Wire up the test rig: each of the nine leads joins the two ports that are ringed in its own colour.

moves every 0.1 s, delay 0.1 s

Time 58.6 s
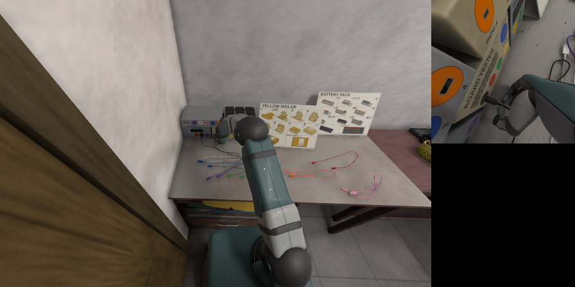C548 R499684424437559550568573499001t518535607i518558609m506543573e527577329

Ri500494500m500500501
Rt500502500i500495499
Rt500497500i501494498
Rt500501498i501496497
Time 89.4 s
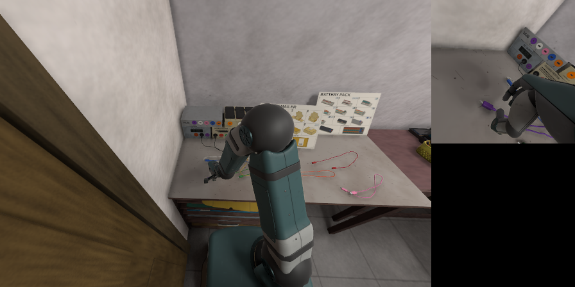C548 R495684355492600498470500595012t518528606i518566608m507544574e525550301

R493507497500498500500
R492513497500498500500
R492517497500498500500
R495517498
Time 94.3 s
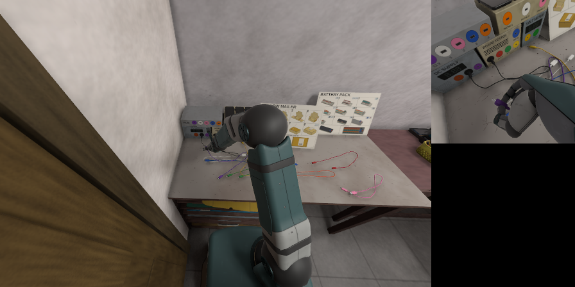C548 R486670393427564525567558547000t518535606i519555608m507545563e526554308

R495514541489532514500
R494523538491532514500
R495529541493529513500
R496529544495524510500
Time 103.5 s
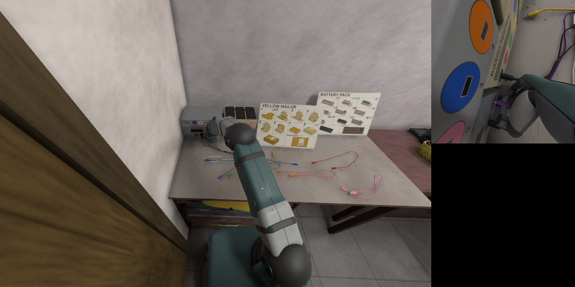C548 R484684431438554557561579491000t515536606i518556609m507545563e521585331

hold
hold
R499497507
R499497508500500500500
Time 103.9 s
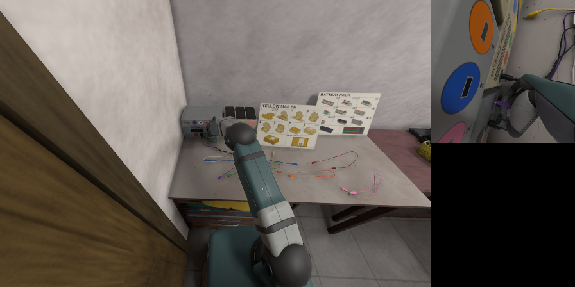C548 R484684431438554557561579491000t514536606i518556609m507545563e521585331

R499497510
R499497511
R499497512
R498497513
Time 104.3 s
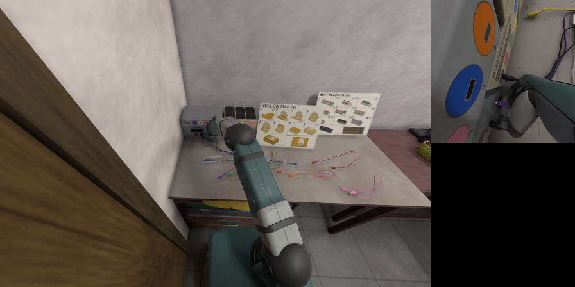C548 R485684432438554557560579490000t512536606i518556609m507545563e521586332

hold
hold
hold
R497498512
R497498514
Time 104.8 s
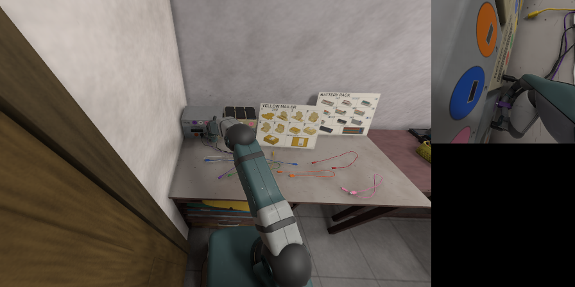C548 R485684433439554557560579490000t511537605i518556609m507545563e521587333

hold
hold
hold
R496497508i504482487m500501499
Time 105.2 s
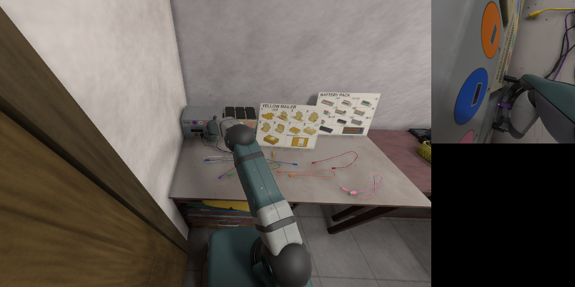C548 R485685434439554558560579489000t510536605i519555608m507545563e521588333

R496497505t508513493i503487491m500500502
R496497503t507504498i501498496m500499507
R496497500t505497501i499506499m499500508
R497498491t505496502i499507500m499499507
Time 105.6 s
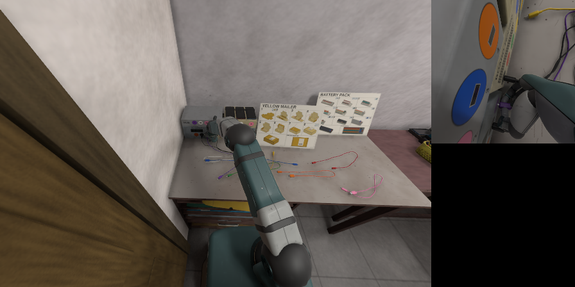C548 R485684433439554558560579490000t511536605i519556608m507544565e521587332

R499500482t506496501i499506499m499500507
R499500478500497499500t505497500
R498498480t502499500i500503500m500500502
R497498488500498500500
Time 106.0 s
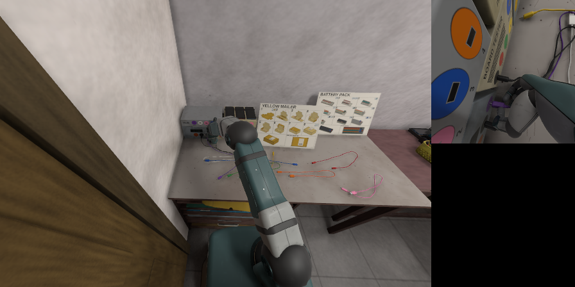C548 R485684427438554557560579491007t518531607i518563607m506544574e521582329

R497500495t499501500
Ri500499500
Rt499505499i500496500
Ri500495500
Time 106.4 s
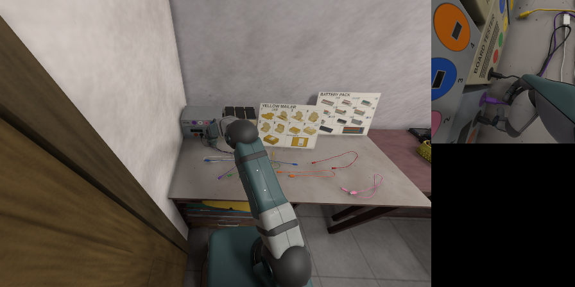C548 R484684424437554556561579492007t518531607i518564608m506544574e520579328

R501499500i500495500
R502500501500500500500i500495500
Ri500495500
Ri501495500
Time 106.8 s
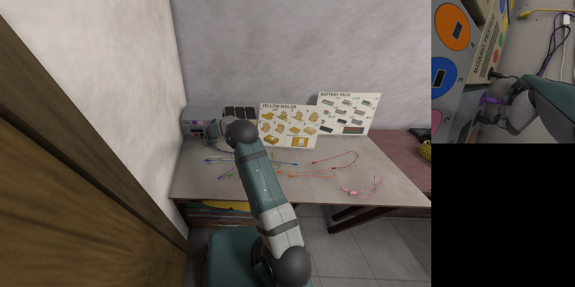C548 R484684424437554556561579492000t517536606i518559608m506543574e521579328

R500499500t501496501i501495500
Ri501495499
Rt500497500i500495499
Ri501495499
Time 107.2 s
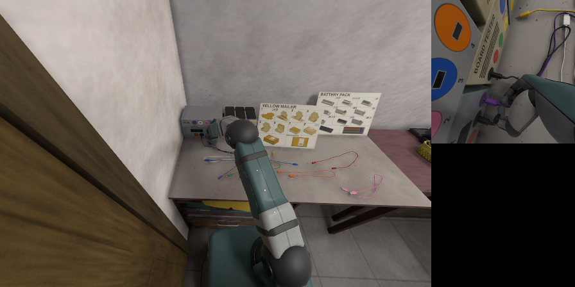C548 R484684424437554556561579492000t518534607i519554608m506543574e521579328

Ri501495499
Rt500502499i500499499
Rt501509497i501494496m500500498
Rt502516492i502488491m500500497
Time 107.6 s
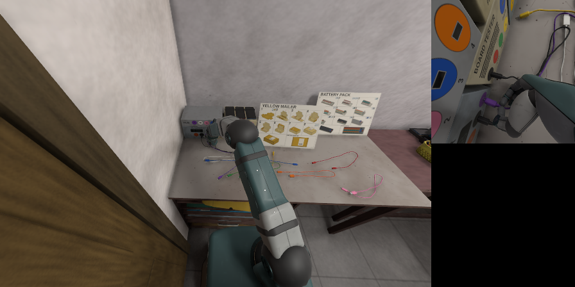C548 R484684424437554556561579492000t517533606i520549607m506543574e521579328

R500500501t503519489i504484488m500500497
Rt503519489i504484488m500500497
R500500501m500500497
Rm500500497
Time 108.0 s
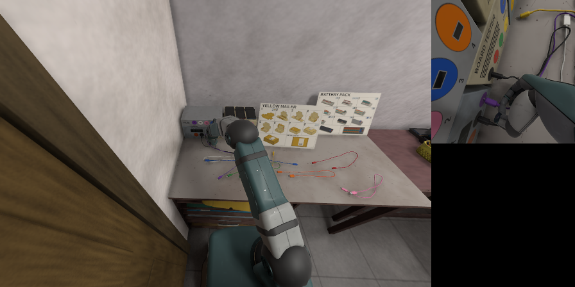C548 R484684424437554556561579492000t518537605i520548607m506544571e521580328

Rt503519489i504484487m500500497
R500500501m500500497
Rm500500497
Rm500500497
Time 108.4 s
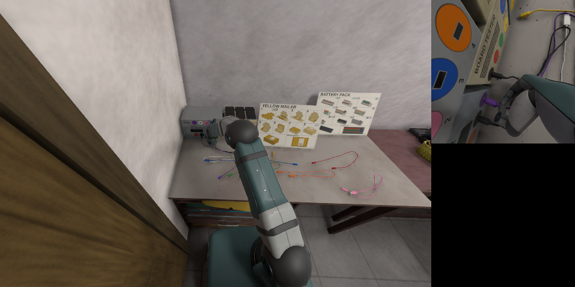C548 R484684425437554556561579492000t518538606i520548607m506544567e521580328

Rt503519488i504483486m500500497
Rm500501498
R500500502
R500500504m500501499
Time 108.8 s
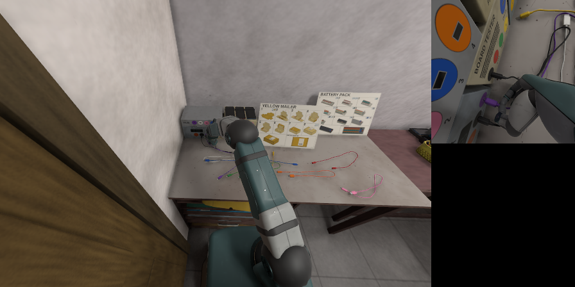C548 R485684425437554556561579492000t517538606i520548607m506544564e521580328

R500500506
R500499507
R500499508
R499500509
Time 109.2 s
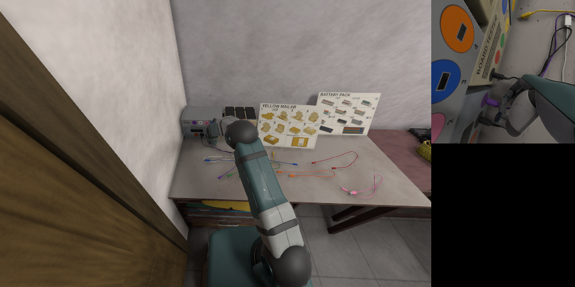C548 R485684426437554556561579492000t517538606i520548607m506545563e521580329

R499501508
hold
hold
hold
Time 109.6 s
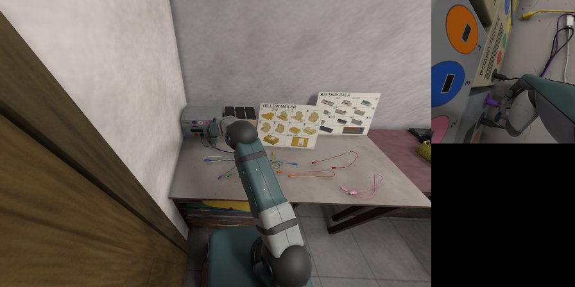C548 R485684427437554556561579492000t517538606i520548607m506545563e521582330

R499499508500501500500
R499499509
R499499509
hold
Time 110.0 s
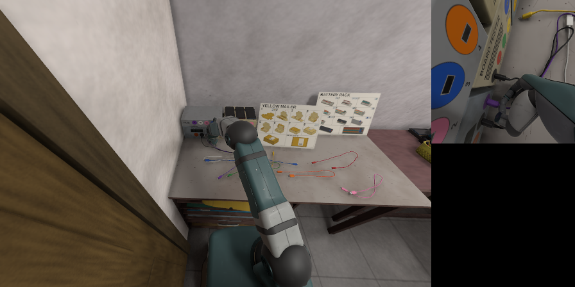C548 R485684428438554556561579491000t517538606i520548607m506545563e521582330

hold
R499499506
R498499504t502515491i503488490m500500502
R498499502t501506497i500499497m500499505
R499498500500499500500t501497500i499510500m500500507
R502497495t501495501i499511501m500499509
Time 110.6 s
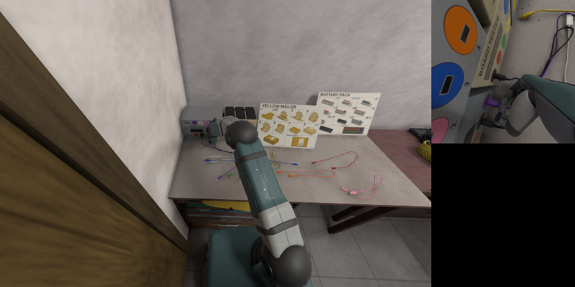C548 R485684427438554557561579492000t517538605i519550607m506545565e521581329

R506494489501497498500i499510501
R510488478503489495500t499489502i498514501m500499504
R512483472506480491500i498512500m500500502
R510483475508473488500i498511499
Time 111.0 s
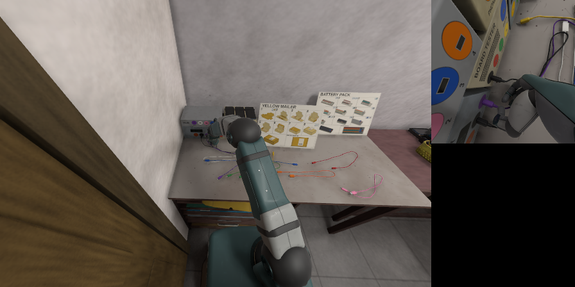C548 R487681422435554554563577498006t518532606i518563608m506543573e522576326

R507486481509471486500t500498499
R505489485509470485500
R504491485509470485500i500499500
R504494484508470484500i500496501
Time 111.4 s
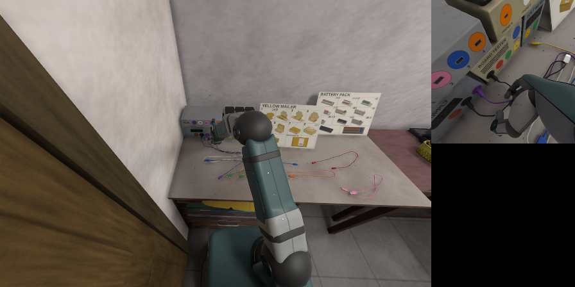C548 R490676412429562534570563533018t517526606i517573607m506544574e526566320

R504496483507470483500i501495501
R504499482507470483500
R503502480507471483500i500498500
R502506478507471484500
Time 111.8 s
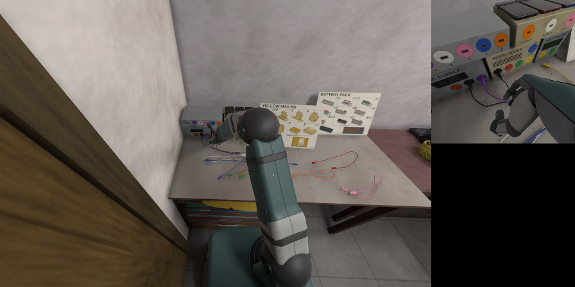C548 R492674405435575512561542567015t517526606i517569608m506544574e527562317

R501509477508471484500
R499511476510471484500
R498513476511471484500
R497514476511473485500
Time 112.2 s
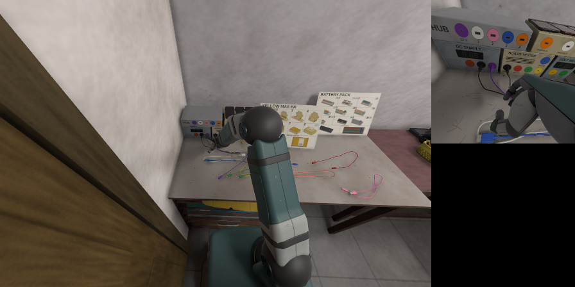C548 R493677396450587499540523589015t517526606i517568608m506544574e527559314

R497514477510475486500
R497511482508481489500
R498508489505488493500
R498504495503494497500
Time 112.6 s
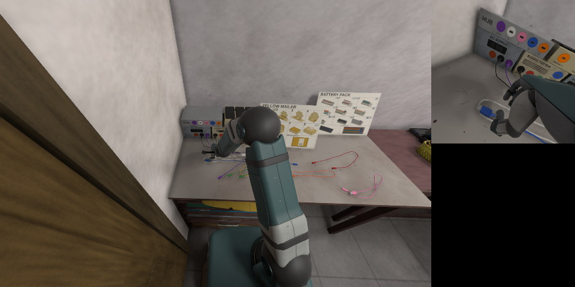C548 R493684386472596499505503600015t517526606i517568608m506544574e526559314

R499502498501498499500
hold
hold
R491502500500496498500
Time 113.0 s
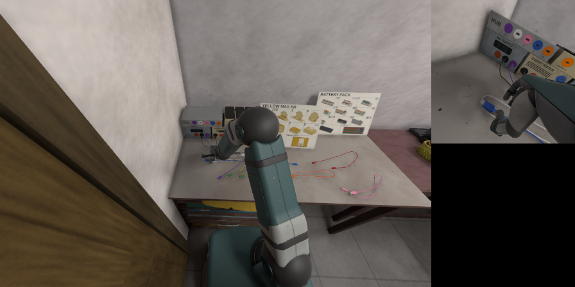C548 R493685385474597500499500600015t517526606i517568608m506544574e525559314

R482504500500492497500
R473508500500489495500
R472511500501488495500
R484514500501492496500
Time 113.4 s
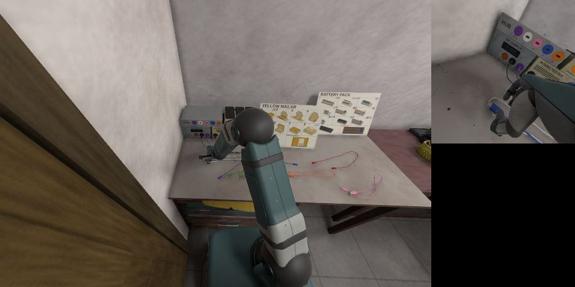C548 R487687385479598498490500600015t517526606i517568608m506544574e522561315

R499516500500497498500
R512512499500501499500
R517505500500503500500t500504500i500495500
R514502499
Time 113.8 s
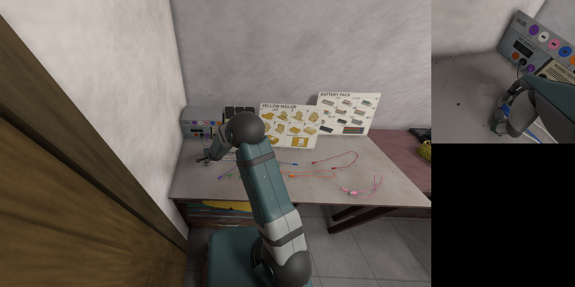C548 R485692385483598497483500599015t517526606i517568608m506544574e520565317

R507503500i500495500
Rt500502500i500495500
R502503500t500502500
R502503499t500502500i500501500
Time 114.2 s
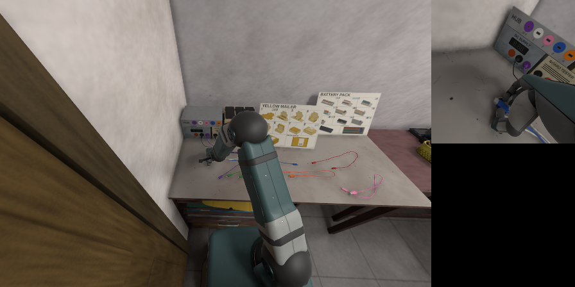C548 R488693385483598498485500599009t517529606i518564607m506544574e521565318

Rt500503500
R502503499t500504500i500502500
hold
Rt500503501
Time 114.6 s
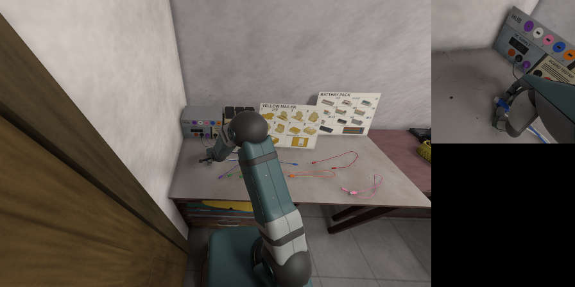C548 R489693385483599498486500599006t518532606i518564607m506544574e521565318

R501503500
Rt499499501
Rt500505497i501494498m500500498
Rt501512494i502488495m500500497
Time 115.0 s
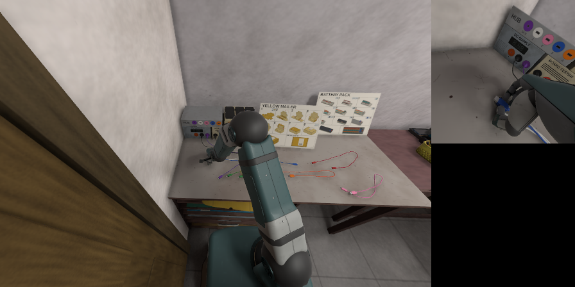C548 R489693385483599498486500599005t518534606i518564607m506544574e521565318

Rt501517490i503483491m500500497
Rt501516491m500500497
Ri502485493m500500497
Rt501515493m500500497
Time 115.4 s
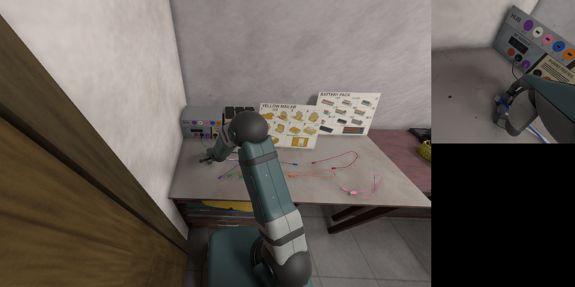C548 R489693385483599498486500599001t518536604i519562606m506544571e521565318

R501498497i503484492m500500497
R500493495m500500497
R498490487500499500500t502515491i503483491m500500497
R496490478500498500500
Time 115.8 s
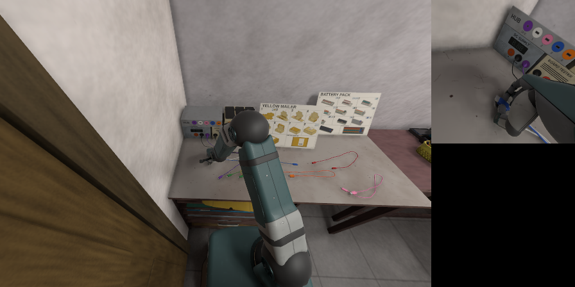C548 R489692384483598497486500599001t518537605i519562607m506544567e522564317

R496494472500497500500t502516491m500500497
R495500472500497500500
R496506478
R497510487499498500500m500501499
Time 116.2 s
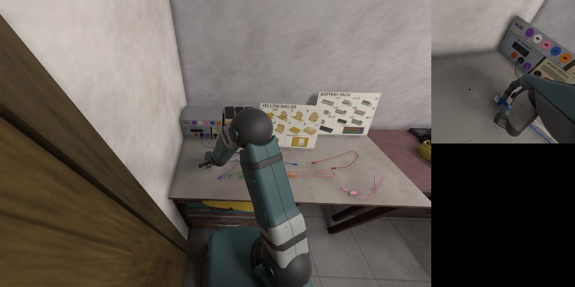C548 R488689374483598497482500598001t518537605i520562607m506544564e521559312

R498508494
R499504498
hold
hold
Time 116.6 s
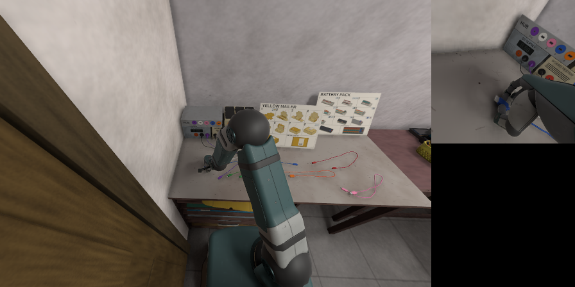C548 R487692371483598496480501598001t518537605i520562607m506545563e520560312

R500500500t502513493i501485492
Rt501506497i500493497
Rt500499500i499500500
Rt500497501i499503500
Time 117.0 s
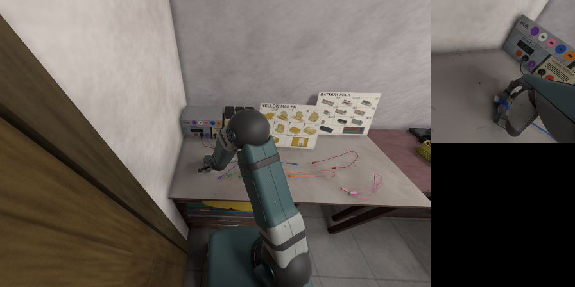C548 R487692371483598496480501598002t518537605i521562608m506545563e520560313

Rt500496501i500505500
Rt500494501i499506500m500499504
Rt500492501i498504500m500498507
Rt500494501i498501500m500498508
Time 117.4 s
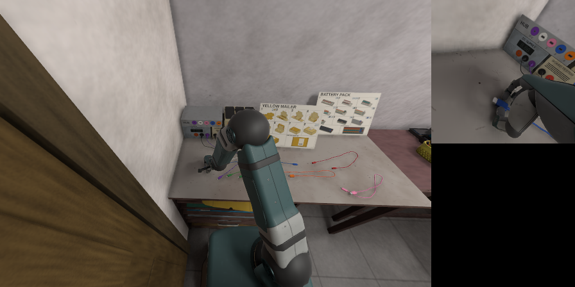C548 R487692371483598496480501598010t518531606i519568608m506544565e520560313

Rt499497500m500500506
Ri499499500m500501505
R500499500
R502492500
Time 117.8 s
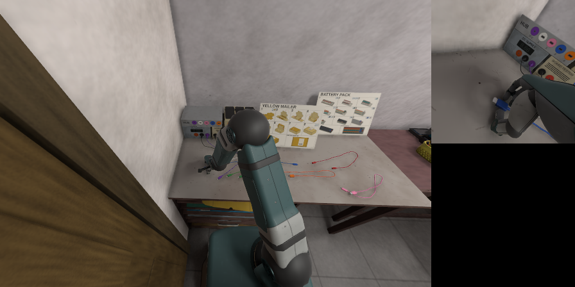C548 R487692371483598496480501598014t517527607i518568608m506543573e520560313

R504483501500501500500
R509480502500502500500
R513481503500503500500
R511488502
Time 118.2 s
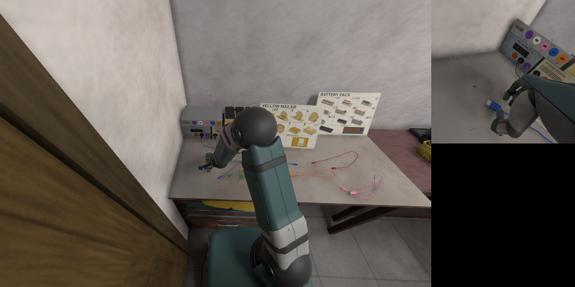C548 R489687371483598496482501598014t517527606i517568608m506544574e522557310

R506495501500501500500
hold
hold
R507498502501500499500t501503500i500496500
